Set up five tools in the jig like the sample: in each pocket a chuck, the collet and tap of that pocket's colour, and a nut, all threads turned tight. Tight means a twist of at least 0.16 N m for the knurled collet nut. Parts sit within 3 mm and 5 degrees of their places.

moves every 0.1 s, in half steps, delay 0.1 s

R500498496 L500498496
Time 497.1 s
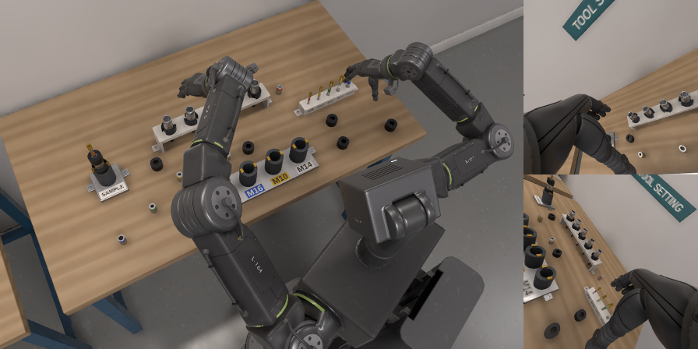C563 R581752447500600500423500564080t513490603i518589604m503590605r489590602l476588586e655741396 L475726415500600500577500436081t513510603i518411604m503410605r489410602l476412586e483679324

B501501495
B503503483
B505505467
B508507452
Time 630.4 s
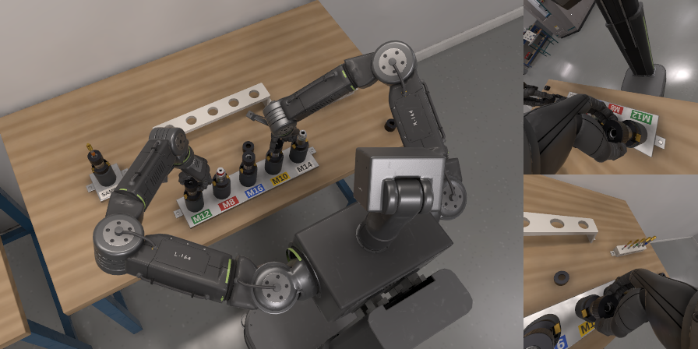C563 R523781417480595478562530572033t513515605i520560606m505561605r492536547l482535543e581692416 L464781385473596510409471529033t514484605i520439605m505439605r491465547l482465542e441711321

L501498494497598501500
L502498496499556502500
hold
hold
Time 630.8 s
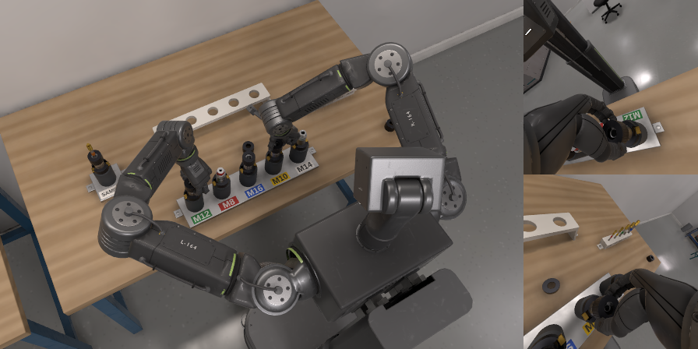C563 R523781417478596481570529565033t513515605i520560606m505560605r492536547l482535543e580692416 L464781385479596520429471564033t514484605i520439605m505439605r491465547l482465542e443707326

hold
hold
R502498496498492499500t501507499i499495499m500496499 L503498499499492502500t499493499i500504499m500503499
R501498498498478499500t500501500i500500501m500499500 L503498499500478500500t499500500i500501500m500501500
R500498500500442500500t500499500i500501500m500501500 L504498500500440500500t500501500i500499500m500499500e497498492
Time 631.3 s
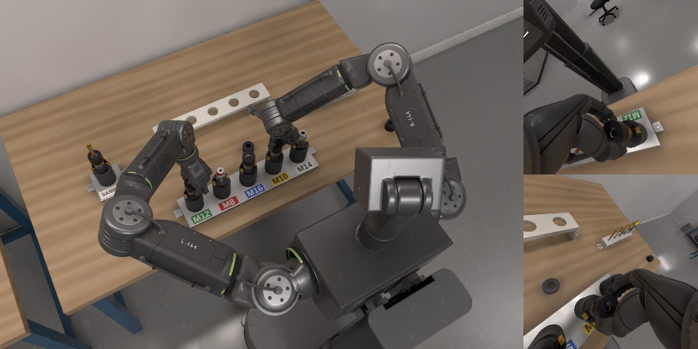C563 R523781417479596480569529566033t514514605i520560606m505561605r492536547l482535543e580692416 L464781385478596519428471563033t513484605i521439605m505439605r491465547l482465542e443707326

R497500501499404502500t500498500i500501500m500502500 L505498503500402500500t500502500i500498500m500498500
R496500500499376502500t499498500i500501499m500502500e537498512 L504498505499374502500t501501500i499497500m500497500
R496500500500362500500t499497500i500502500m500503500 L504498506500362500500t501502500i500497500m500497500e486506457
R495498497500358500500i500506500m500505500r500500502l500499503 L503498508500358500500t501503500i500497500m500497500e482520451
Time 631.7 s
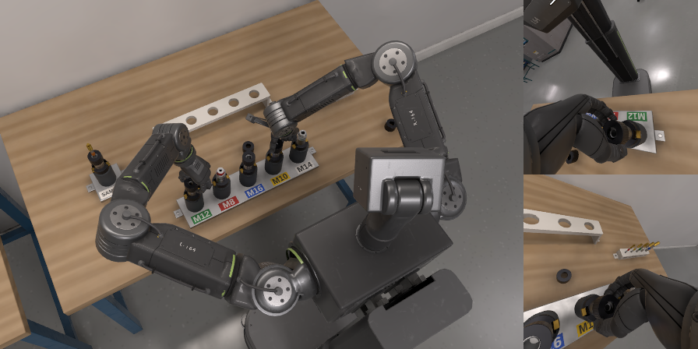C563 R523781417492595471526530592038t514512605i520563606m505563606r492536547l482535543e585692418 L464781385471596505406470518038t513487605i520436605m505436605r491465547l482465542e442706321

R495498497500358500500t499500500i500505500m500503500r500499503 L502498505503356499500t500502500r500500501l500501501
R496498495502358501500i500503499r500498506l500498505e551516519 L499498506503354499500i500498500l501502502e485516450
R497498496501356503500l500499503 L497498505503354499500t499500500r500501505l500501503e489514452
R498498495499356502500i500499500r500500503 L497498505503354499500r500501504l501502504
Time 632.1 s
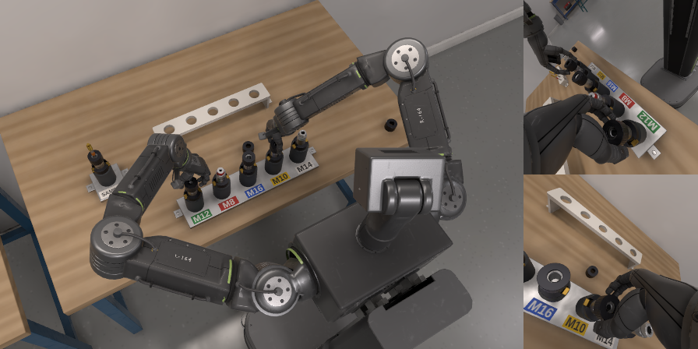C563 R522781417515595474453530583043t513511605i520568605m505567606r492534551l482533547e593694420 L464781386475595482422470445043t514489605i520433605m505434605r491465548l482466544e439709313

R498498495499356502500r500500502l501500501e539534520 L496498503503356499500t499499500l500501505e496510473
R499498493499358502500r500500502l501500502 L496498503503356499500r500500502
R501500494499358502500 L495498502503354499500
R501500494499358502500 L496498500503354499500r500500502l501500501
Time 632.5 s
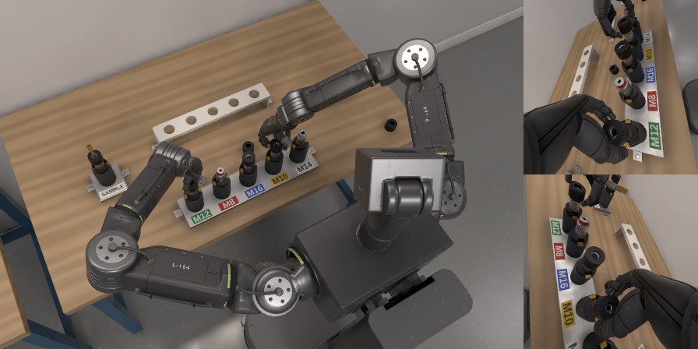C563 R522780417530595493407531523042t513512605i520567606m505567606r492534554l482533549e599700424 L464781386496595470487470406042t513488605i520433605m505433605r491466553l482467549e439710309

R504500493498356504500r500500501l500500501e509566518 L496498500502354501500l501500501
R506500492498356504500e495562513 L496498498502354501500r500500502
R506500492499356502500e482556509 L496498495501354503500e510482546
R508498493499356502500e469548504 L496496494501354503500e514476552
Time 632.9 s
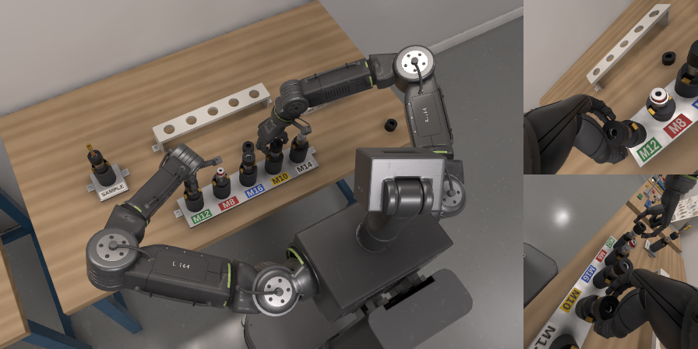C563 R523781416525595516419530449042t513512605i520567606m505567606r492534556l482533550e599710426 L464781386519595477560470426042t513488605i520433605m505433605r491466555l482467550e439708313

R507498495499356502500e460534500 L497498492499354502500e524458564
R507498495497356501500e446500491 L500498491499354502500e534444571
R508498497498364499500e439468483 L501498489499362502500e539438569
R506498496500400500500e450462484 L502496492498398504500e532454552
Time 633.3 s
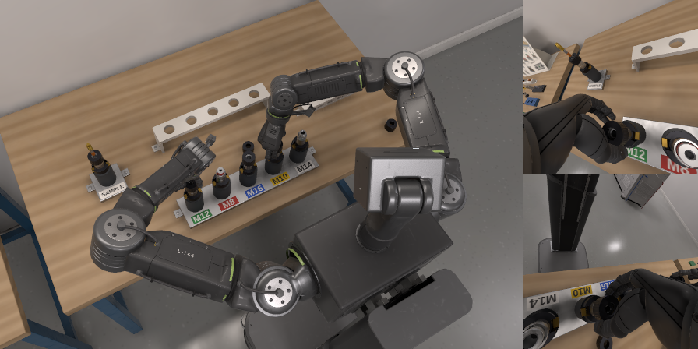C563 R523781416506596529481529406042t513512605i520567606m505567606r492534556l482533550e592711425 L463781386530595498595470492042t513488605i520433605m505433605r491466555l482467550e444701322

R505498498500444500500 L501496494e519474532
Le510490516
hold
hold
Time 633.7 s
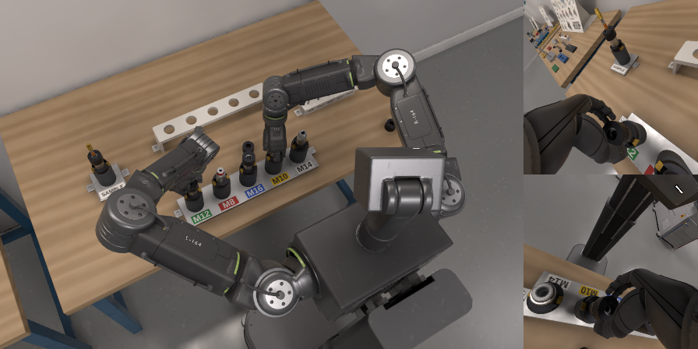C563 R523781416496596529513529405042t513511605i520567606m505567606r492534556l482533550e589708424 L463781385528596508592471525042t513488605i520433605m505433605r491466555l482467550e446698326

hold
Rt500505500i500494500m500494500 Lt500495500i500505500m500505500
hold
R501498498500504500500t500500499i500494500m500494500 L503498499500502500500t500495500i500505500m500505500
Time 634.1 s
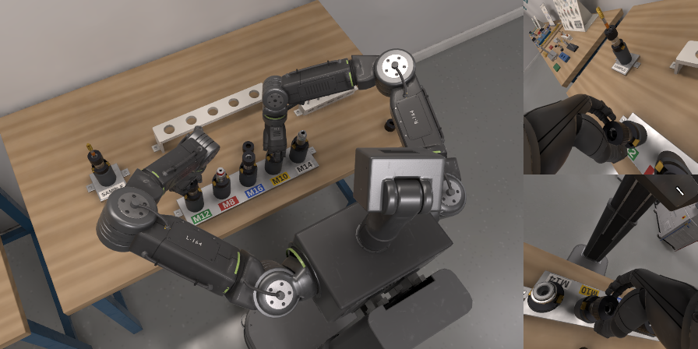C563 R523781416496596529513529405037t513513605i520563606m505563606r492534556l482533550e589708424 L463781385528596507592471525037t513486605i520436605m505437605r491466555l482467550e446697326

R501498498500506500500t500499500i500493500m500494500 L503500499500506500500t500501500i500505500m500505500
R501500498500516500500i500493500m500499500 L501500498500516500500i500505500m500501500
R501500498500532500500t501507500i499497499m500497499 L501500498500530500500t500498500i499501500
R498500499502570501500t501514498i499496498m500496498r500500498l500500498e517488502 L503498504501566498500t500491498i499502499m500502499
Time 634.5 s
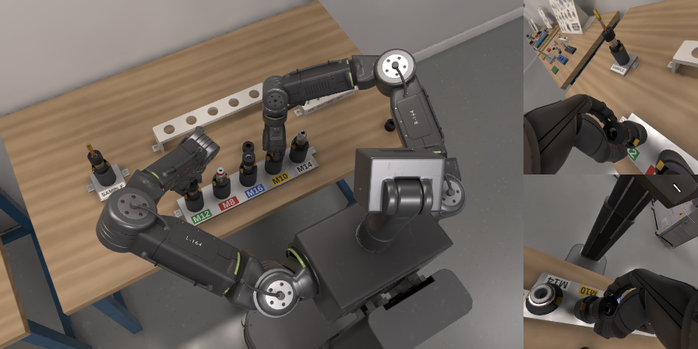C563 R523781416499596529506529404035t512512605i521559606m505560606r492534556l482533550e589708424 L463781385529596505594471518036t513488605i520440606m505439605r491466555l482467550e446698325

R497500501502608501500t502516497i498495498m500494498 L504498506500600500500t500485497i499504499m500505498r500500498l500500498
R495498502500636500500t501512498i499495499m500495498r500500497l501500498e529462497 L504498506500626500500
R494498504499650502500t502512498i499494499l501500498 L504498505500638500500i500506499r500500498l501500498e471542443
R495498504499656502500t502513498i499493499m500493498r500500498e524446488 L506498505501642498500t500487498m500507499r500500498l501500498e466568435
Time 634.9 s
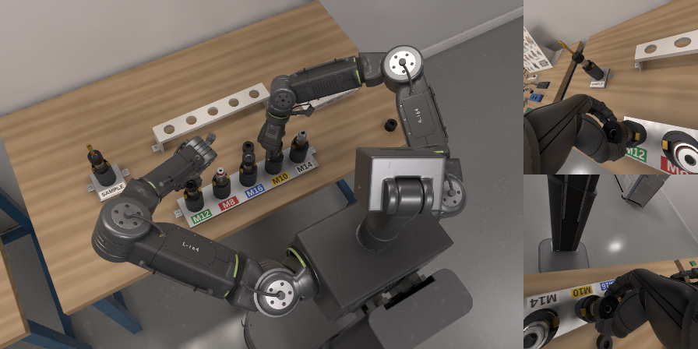C563 R523781416518595524445530422033t512514604i520560605m506560605r492534553l483533548e593703424 L464781386527595487587470460033t513485604i520439605m505438605r491466553l482467548e443700319

R497498505499658502500t502515497i499492498r500500498l500500498e527462491 L505498503503642499500t500486497i499507498m500508498r500500498
R501498507499658502500m499492498r500500498l500500498e525476495 L505500503503642499500t500485497r500500498l500500498
R503498508501656503500r500500498e519488498 L508498502502642501500i499507499r500500498l500500498
R504498506501656503500r500500498l500500498e509496500 L509498500502644501500t499485497r500500498
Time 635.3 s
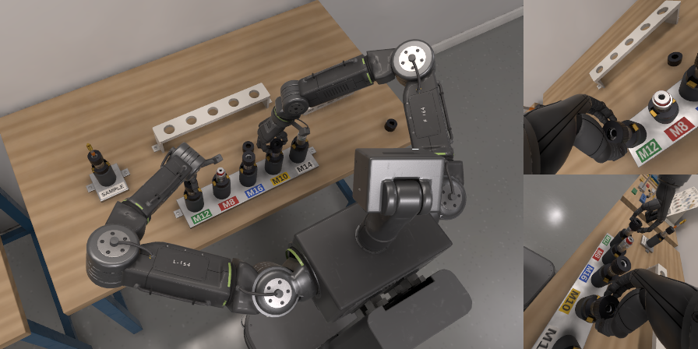C563 R522781417530595502405530493032t512515604i521560605m505561605r492534551l483533545e597697423 L464781386510595471532470410033t514485604i520440605m505439605r492466551l482467546e439708311

R504498506501658503500 L509498500503644499500
R505498507502658501500r499501498l500501499 L510498498501644498500t498485497r500499498l500499498
R508498506502658501500 L509498496501642498500
R509498505503658499500e450480484 L507498495501642498500
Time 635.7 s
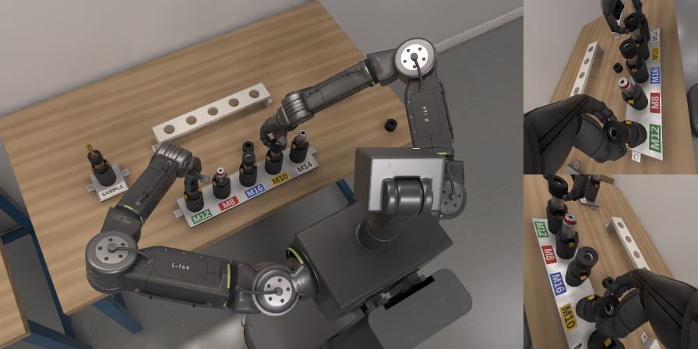C563 R522781417520595478434530569032t512515604i521560605m505561605r492534548l482534544e595695421 L464781386486595473457470415033t514485604i520439605m505439605r492466549l482466544e439711310

R513498502503658499500e445484481 L508498493501644498500
R512498499503658499500r500501499l500501499e440488481 L506500492498644499500r500499499l500499499e506512546
R513498497501658498500e442496482 L506500492498644499500e509504554
R512498495501658498500e441496479 L505500491498644499500e509500556
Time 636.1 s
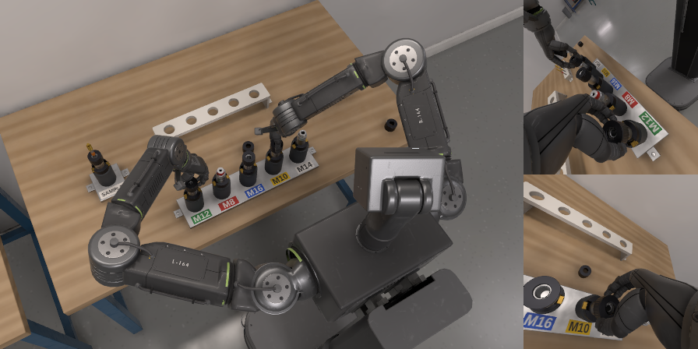C563 R523781418495595470511530595032t513515604i521560605m505561605r491535548l482535543e587693419 L464781385472596492409470472033t514484604i520439605m505439605r492465548l482466543e439713315

R511498492501650498500e446496479 L504498493498644499500e517484560
R508498493501608498500e459498484 L502498492498644499500e524464564
R505498494499562497500 L501498494497636501500e527454561
L501498494499600502500
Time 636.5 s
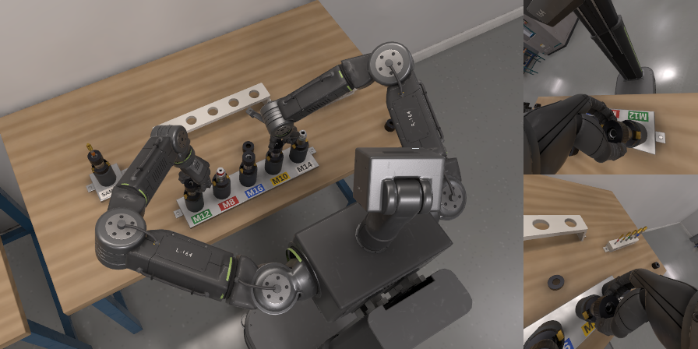C563 R523781418479596480567529568032t513515604i521560605m505561605r491535547l482535543e580692416 L464781385475596515416471546033t514484604i520439605m505439605r492464547l482465543e442709324

L502498496t497486497r500499499
hold
hold
L503498499499502502500
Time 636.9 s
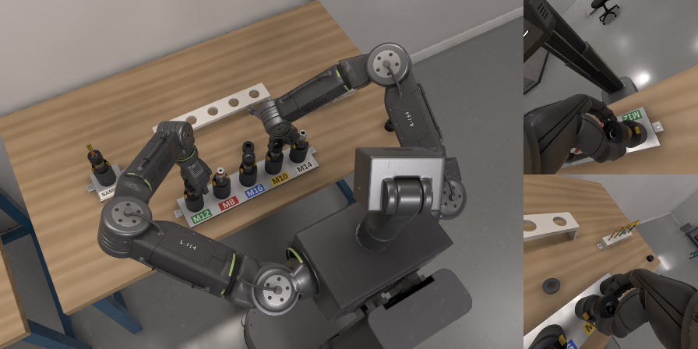C563 R523781417479596480570529565032t513515604i521560605m505561605r491535547l482535543e580692416 L464781385479596520429471565033t512484604i520439605m505439605r492464547l482465543e443707326

hold
hold
R504498497500492500500t500507499i499496499m500495499 L504498500499492502500t499493499i500504499m500504499
R504498497500478500500t499500500i500499500m500499500 L504498500499478502500t501500500i500501500m500501500e503494504
R501498498500440500500t500499500i500501500m500501500 L505498503499440502500t500501500i500499500m500499500
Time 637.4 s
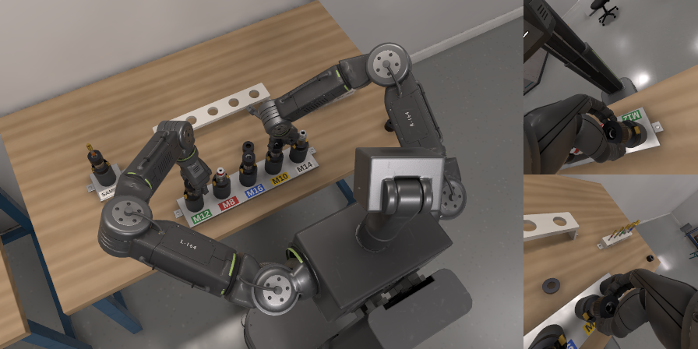C563 R523781417479596480569529566033t513515604i521560605m505561606r491535547l482535543e580692416 L464781385479596519428471563033t512485604i521439605m505439605r492464547l482465543e443707326

R498498499499402502500t500498500i500501500m500502500 L507498504502402501500t500502500i499498500m500498500e495494479
R497498501499376502500t500498500i500502500m500503500 L506498505502374501500t500502500i499497500m500498500
R496498500500364500500t500497500i500502500m500503500e544502515 L504498506500362500500t500502500i500497500m500497500e484510456
R494498499500358500500t500497500i500503500m500503500 L502498505501356498500t500503500i500497500m500497500e482520451
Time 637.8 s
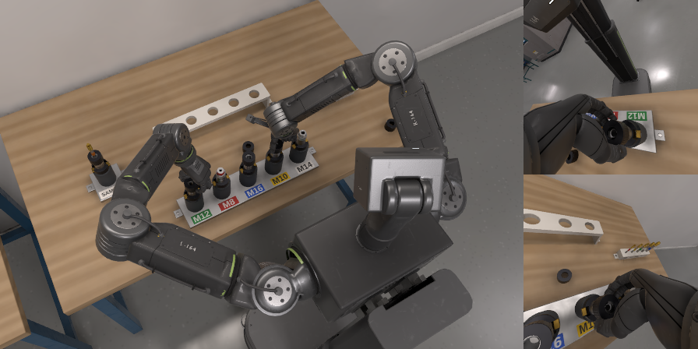C563 R523781417492596472526530592038t513513604i521563605m505564606r491535547l482535543e585692418 L464781385471595506406470518038t512487604i520436605m505436605r492464547l482465543e442706321

R495498497500358500500t500499500i500504500m500503500r500500501l500500501 L502498505501356498500t500502500i500497500r500500501l500500501e482522446
R496500495500356500500r500498503l500499503e549514518 L500498504501354498500t501500500r500501503l500500502
R497500496502358501500i499502500r500499505 L499498506501354498500m500499500l500501502e489516456
R498500495501358503500l501499504 L497498505503354499500r500502505l501502505
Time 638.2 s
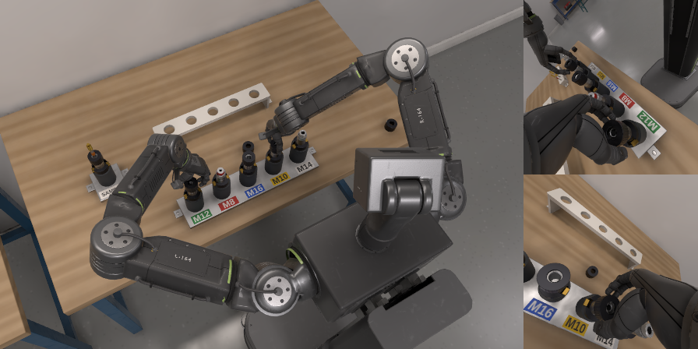C563 R522781417516595474452530583043t513511604i521567605m505567606r492534549l482534545e593693420 L464781386476595482422470445043t512489604i520433605m505434605r492464549l482465544e439709313

R498500495499358502500i499500500r500500502l500500503 L495498504503356499500r500501503l500501503e493514470
R499498493499356502500r500500502 L496498503503356499500l500500502
R501498494499356502500 L496498500502354501500r500500502l500500501
R502498492499356502500r500500502l500500501 L496498500502354501500l501501502
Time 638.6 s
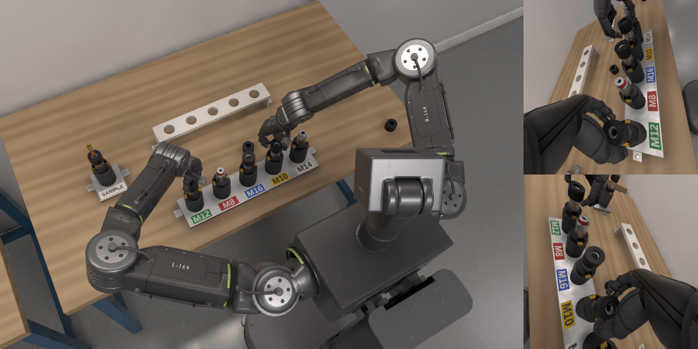C563 R522781417530595493407530523043t513511604i520567605m505567606r492534553l482534548e599700424 L464781386496595470487470406043t513488604i520433605m505433605r492466552l482467547e439710309

R504500493499358502500r500500502e509566518 L496498500502354501500
R505500494499356502500e495562513 L495498497502354501500r500500502
R506500492497356501500e480556508 L496498495502354501500l500500501e510484543
R506500492497356501500e470548505 L496498494501354503500e514478552
